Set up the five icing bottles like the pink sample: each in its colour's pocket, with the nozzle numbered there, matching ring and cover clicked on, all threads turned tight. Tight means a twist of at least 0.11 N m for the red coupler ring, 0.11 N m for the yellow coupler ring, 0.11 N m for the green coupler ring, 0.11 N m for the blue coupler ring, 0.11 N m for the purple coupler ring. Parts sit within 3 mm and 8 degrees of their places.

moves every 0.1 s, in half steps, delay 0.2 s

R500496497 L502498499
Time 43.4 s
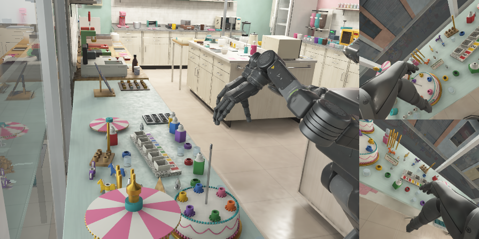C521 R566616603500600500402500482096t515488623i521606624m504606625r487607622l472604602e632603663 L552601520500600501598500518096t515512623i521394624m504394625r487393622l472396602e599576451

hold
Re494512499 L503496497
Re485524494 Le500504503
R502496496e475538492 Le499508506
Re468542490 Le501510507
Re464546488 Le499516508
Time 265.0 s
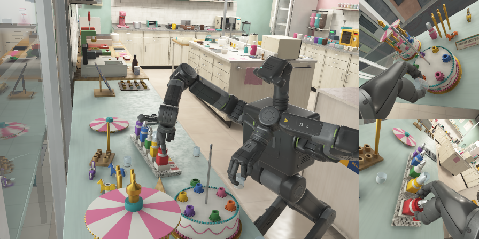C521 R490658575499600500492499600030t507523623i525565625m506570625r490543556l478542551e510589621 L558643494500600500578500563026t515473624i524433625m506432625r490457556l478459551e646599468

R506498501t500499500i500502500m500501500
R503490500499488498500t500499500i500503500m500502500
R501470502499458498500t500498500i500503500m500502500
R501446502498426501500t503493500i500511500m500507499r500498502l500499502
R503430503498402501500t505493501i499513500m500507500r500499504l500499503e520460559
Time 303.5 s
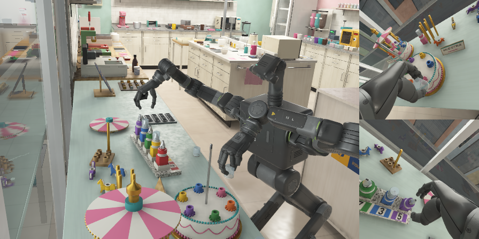C521 R466637657500600500402500478047t515516624i523577625m507578625r490540566l479539559e529627715 L551643514500600500581500559026t515474624i523433625m506432625r490457556l478459551e638599482

B472442474
B474446476
B476451479
B480458482
B485469486
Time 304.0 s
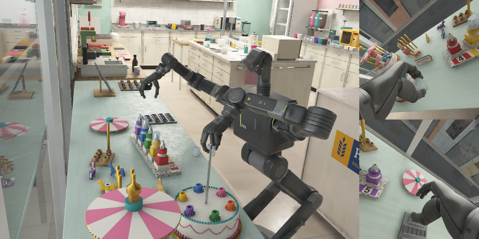C521 R466637705500600500401500487047t515516624i523577625m507578625r490540566l479539559e535627756 L539643555500600500586500552026t515474624i523433625m506432625r490457556l478459551e623599513

B491481491
hold
hold
hold
R500500500
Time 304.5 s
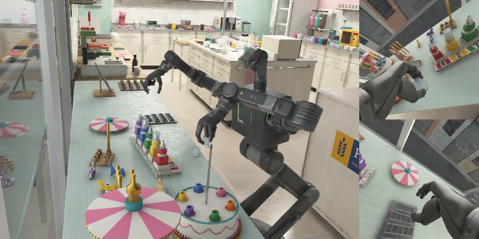C521 R469637722500600500400500490047t515516624i523577625m507578625r490540566l479539559e539626775 L536643570500600500587500549026t515474624i523433625m506432625r490457556l478459551e618599529

hold
hold
hold
hold
L497498497
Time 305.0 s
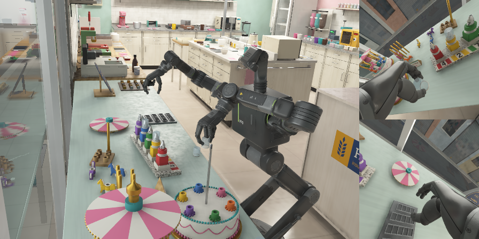C521 R468637722500600500400500490047t515516624i523577625m507578625r490540566l479539559e539627775 L535643570500600500587500549026t515474624i523433625m506432625r490457556l478459551e617599529

L477494501t501483496i500509498m500508498
L450488505500502500500
L420482509t501485496i499508498m500507498
L398478511500502500500i499507497
L386474513501504502500i499507498e412478541
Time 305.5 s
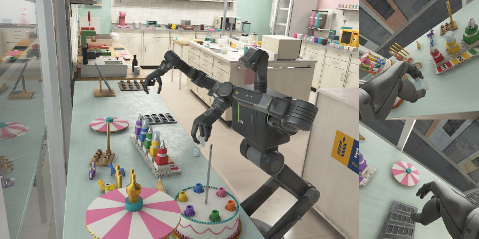C521 R469637722500600500400500490047t515516624i523577625m507578625r490540566l479539559e539627775 L529642570500600500588500548026t514474625i525434625m506432626r490457556l478459551e613598530

L384474513t502486496e412482547
L387478510500502503500e414488550
L394488510498502501500e417498550
L420500506
L450512505500502503500t501486497
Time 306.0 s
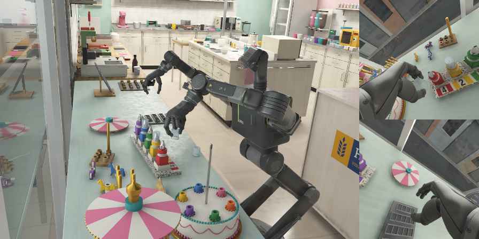C521 R468637722500600500400500490047t515516624i523577625m507578625r490540566l479539559e539627775 L501636573500600500589500546026t515474624i525434625m506432626r490457556l478459551e592593540

L477510501
L496504498
hold
L504498499500500500500
hold
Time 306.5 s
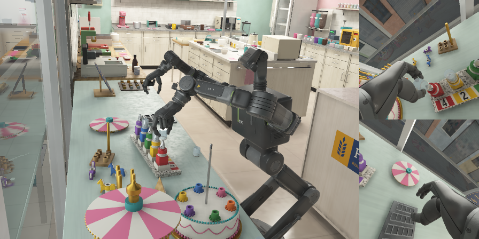C521 R468637721500600500400500490047t515516624i523577625m507578625r490540566l479539559e539627775 L491638574500600500589500545026t515474625i525434625m506432626r490457556l478459551e583595546

hold
L500500500492500499500t503478494i498510497m500510496
L498504501483500498500t504472491i497513496m499513495
L500514503486500499500m499514495
L501524502492500499500t503472490i498515495m500515494
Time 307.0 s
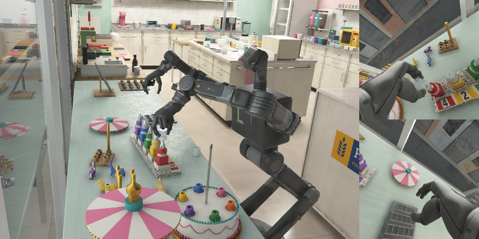C521 R468637721500600500400500490047t515516624i523577625m507578625r490540566l479539559e539627775 L491639574500600497589501545025t515473625i525434625m506432625r490457556l478459551e582595546

L502534499i498515495
L503538497500500500500
L504536499e496512495
L504528499e497508497
L503520500e497504500
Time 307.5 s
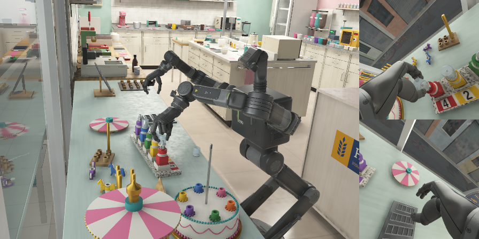C521 R468637722500600500400500490047t515516624i523577625m507578625r490540566l479539559e539627775 L491646575501600491589503545025t515473625i524434625m506433625r490457556l478459551e580596547

L503518500
L503520500
L503528500
L502534499
L503538497t504472490i497514496
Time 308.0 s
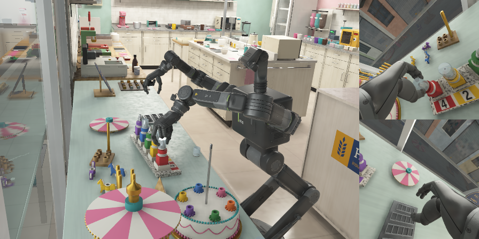C521 R469637722500600500400500490047t515516624i523577625m507578625r490540566l479539559e539627775 L491649575500600491589504545025t514472624i524434625m506432625r490457556l478459551e580597547

L503540497
L504544499
hold
L505540496
L505528496
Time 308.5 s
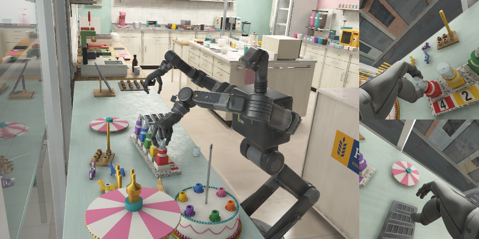C521 R469637722500600500400500490047t515516624i523577625m507578625r490540566l479539559e539626775 L490651575499600491589505545025t511471623i524433625m506429626r490457556l478459551e579599546

L502514496
L501500492
L502490493
L503484495
L502482499
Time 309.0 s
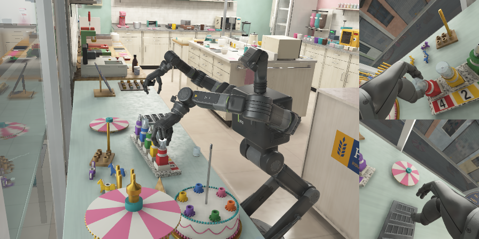C521 R469637722500600500400500490047t515516624i523577625m507578625r490540566l479539559e539627775 L491651575501600491589503545025t512473624i523435625m506432625r490457556l478459551e579599546

L503482500
hold
hold
hold
R518506472500494500500 L502508499e500496503
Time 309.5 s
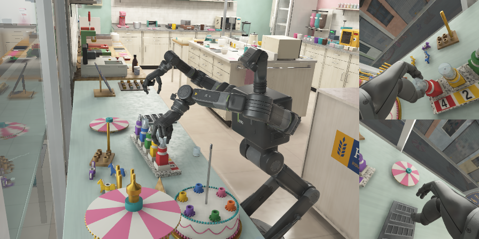C521 R468637722500600500400500490047t515516624i523577625m507578625r490540566l479539559e539627775 L491649575501600491589503545025t513473624i523434625m506432625r490457556l478459551e580598546

R537514444500488500500 L502518499t503477493i499510497m499512496
R557520412500482500500 L504518499t501492498i500503499m500504499
R567524393500478500500 Lt500501500i500499500m500499500
R573528381500476500500 L503504497t500501500
R571530379500474500500 L502498496503500500500t500501500i499498500m500498500
